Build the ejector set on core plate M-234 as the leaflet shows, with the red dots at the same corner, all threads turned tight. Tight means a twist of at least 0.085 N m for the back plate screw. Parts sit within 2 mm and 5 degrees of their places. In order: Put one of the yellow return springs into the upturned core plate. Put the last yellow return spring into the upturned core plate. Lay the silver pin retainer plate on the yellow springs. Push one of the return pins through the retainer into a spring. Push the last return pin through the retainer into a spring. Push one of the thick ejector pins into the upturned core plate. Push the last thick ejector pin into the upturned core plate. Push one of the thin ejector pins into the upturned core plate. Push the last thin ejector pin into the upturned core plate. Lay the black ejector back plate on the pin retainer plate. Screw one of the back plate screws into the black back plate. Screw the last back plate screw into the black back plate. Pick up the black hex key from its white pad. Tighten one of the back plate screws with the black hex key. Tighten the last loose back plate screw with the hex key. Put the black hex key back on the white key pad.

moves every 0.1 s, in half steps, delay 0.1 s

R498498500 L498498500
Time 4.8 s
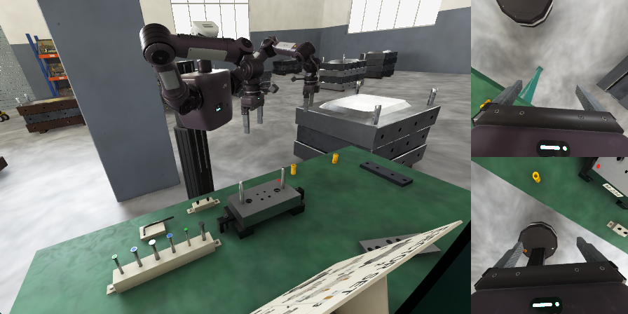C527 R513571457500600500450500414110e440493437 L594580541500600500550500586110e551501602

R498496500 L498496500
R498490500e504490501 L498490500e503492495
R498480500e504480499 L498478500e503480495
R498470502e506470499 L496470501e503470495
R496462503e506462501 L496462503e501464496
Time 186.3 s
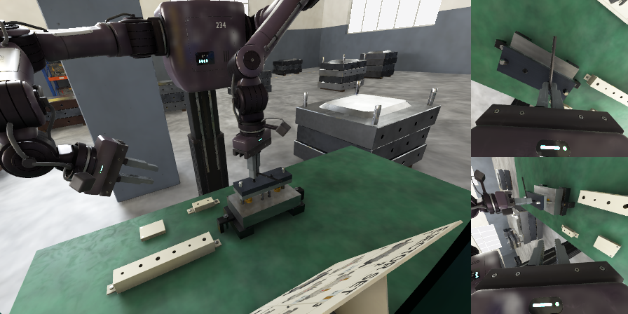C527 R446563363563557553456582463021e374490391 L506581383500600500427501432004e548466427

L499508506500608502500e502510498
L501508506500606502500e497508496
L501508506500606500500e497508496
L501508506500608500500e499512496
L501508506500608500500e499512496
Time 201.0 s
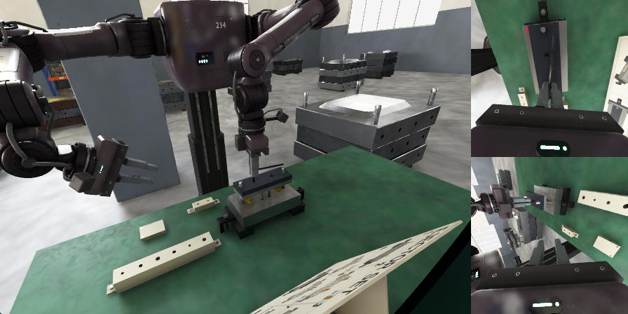C527 R446563363563557553456582463021e374490391 L506580384500600500533500406004e556478428

L501498504500404500500
L501500504500406498500e500522498
L500500502500406498500e495502497
L500498502500412500500
L501498504500444500500
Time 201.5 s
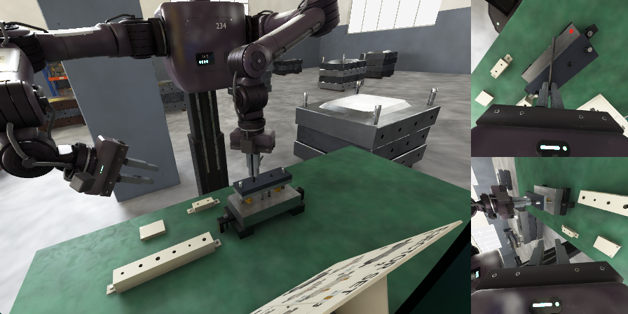C527 R446563363563557553456582463021e374491391 L506580384500600500595500468004e558483428

L503500504500480500500
hold
hold
L501502504
L501508504
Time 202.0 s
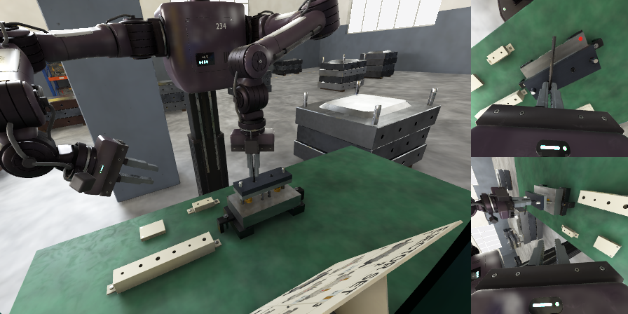C527 R446563363563557553456582463021e374491391 L506580384500600500599500484004e558484428

L500512502
L500510502500504500500
L500508502498522500500
L500508502498544500500e489490496
L500508502500554502500e489488496
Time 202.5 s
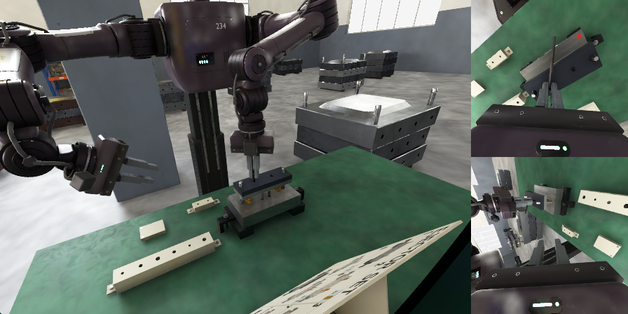C527 R446562363563557553457582463021e374491391 L506582384500600500596500473004e558485428

L500504502500556500500e489486496
L500504502500554500500
L500504502500554500500
L500504502498556500500
L500504502498556500500
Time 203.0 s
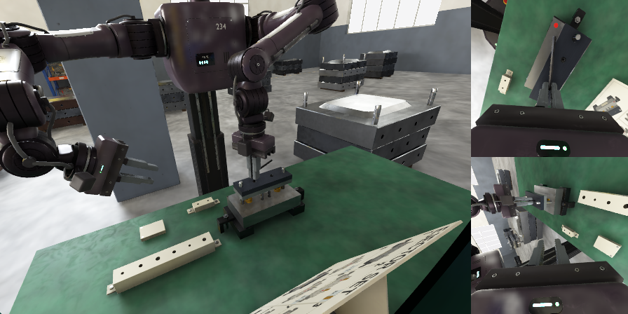C527 R446562363563557553457582463021e374491391 L506582384500600500570500428004e556480428

L500504502500556502500e489486496
L500504502500556500500
L498504502500556500500
L498504502500556500500
L498504502500556502500e485482497
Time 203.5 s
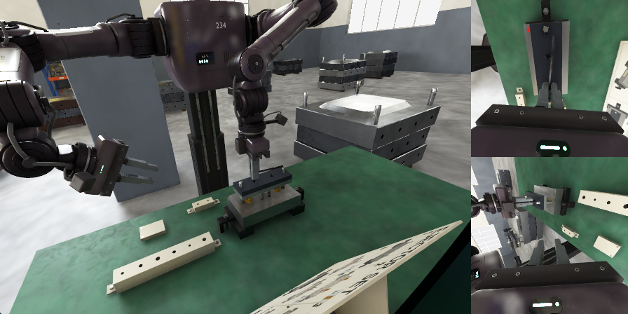C527 R446563363563557553457582463021e374490391 L506583384500600500524500403004e554476427

L499502504498556502500
L499502504498554500500
L499502504500554500500
L499502504500556500500
L499502504500556500500
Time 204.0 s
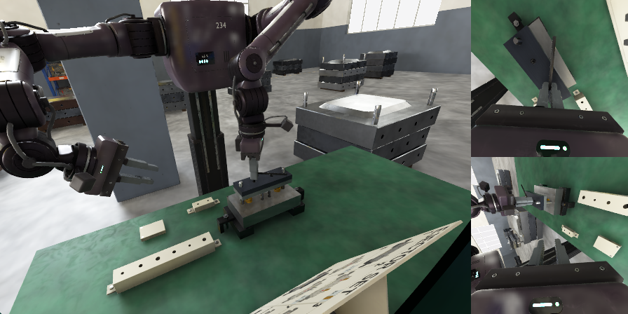C527 R446563363563557553456582463021e374490391 L506583384500600500473500404004e551471427

L499502504500556500500
L499502504500556502500e481486498
L499502504500556502500
L499502504500556500500e498502498
L499502504500556500500
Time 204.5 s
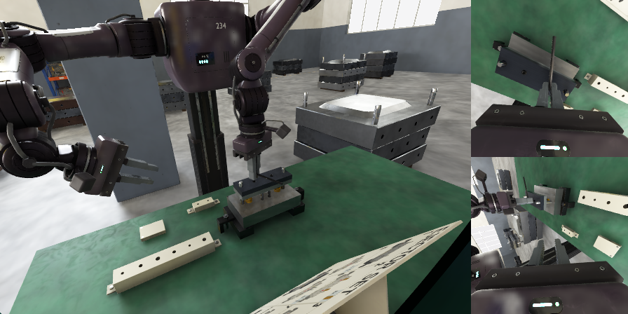C527 R446563363563557553456582463021e374490391 L506583383500600500428500431004e548466427

L501502504500554502500e497508496
L501502506500556500500e500508498
L501502506500556500500
L501502506500556500500e495506497
L501502506500554500500
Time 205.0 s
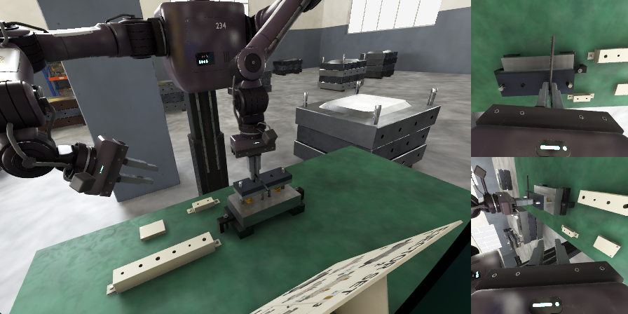C527 R446563363563557553456582463021e374490391 L506583383500600500403500475004e548466427

L501502506500542500500
L501502506502528500500
L501498504500496500500
hold
hold
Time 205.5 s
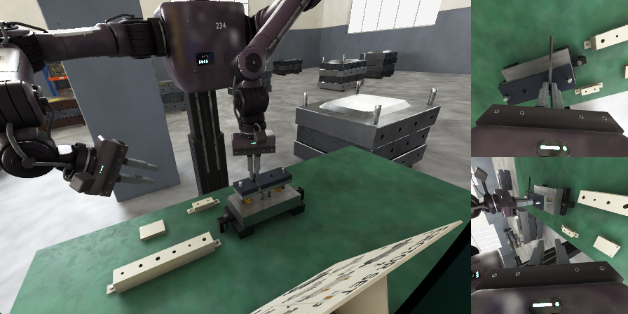C527 R446563363563557553457582463021e374490391 L506583383499600499400499494005e548466427

hold
hold
L500498502500514500500
L500498502500526500500
L500498502500520500500e498504498
hold
